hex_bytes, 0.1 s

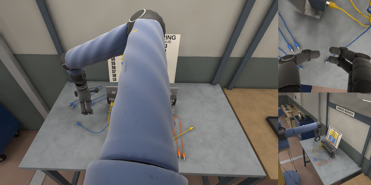R -319 753 622, 1 100 -5, 18 -5 -98, 23, tips 0 -24 158, 15 22 160, -15 22 160. Base. Camera 853, 0 70 72, 100 0 0

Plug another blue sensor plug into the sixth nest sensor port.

7D66CD85E8118066C2D8E800800800800800800800800800800800800
